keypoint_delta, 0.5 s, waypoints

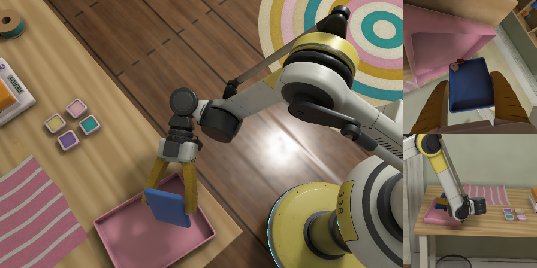R -85 853 126, -16 29 -94, 92 -31 -25, 96. Camera 964, 0 94 35, 100 0 0

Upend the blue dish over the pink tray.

R515543511489426490470439499
